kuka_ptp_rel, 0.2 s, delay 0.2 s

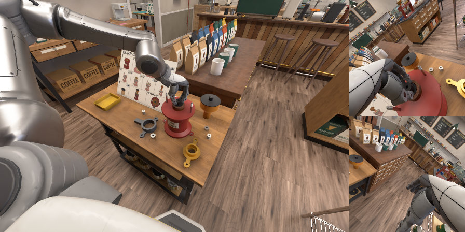R joints 16 106 31 108 -75 94 -150, 406 -389 444, 0 0 -100, 100 0 0, 104, tips 9 -10 133, 25 112 135, 7 113 135, -11 113 131. L joints 107 81 -106 118 -94 40 -146, 542 204 189, 0 0 -100, -87 49 0, 18, tips 16 -33 134, 26 -66 135, 6 -67 135, -11 -44 70. Torso joints 646. Base. Head 25 45. Camera 128 33 546, 64 30 -71, 42 -91 0

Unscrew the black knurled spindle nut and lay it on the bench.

R: PTP_REL {A1 0.02, A2 -0.07, A3 0.05, A4 0.00, A5 -0.03, A6 0.08, A7 0.00}
L: PTP_REL {A1 1.87, A2 -1.66, A3 0.41, A4 2.49, A5 -7.88, A6 5.74, A7 17.51}
L: GRIP(1.7)
L: SET_thumb({thumb_x 0.4, thumb_y -1.0, thumb_z 0.2})
L: SET_index({index_x -0.1, index_y 1.2, index_z -0.3})
L: SET_middle({middle_x 0.4, middle_y 1.1, middle_z 0.3})
L: SET_ring({ring_x 0.0, ring_y 0.0, ring_z -1.2})
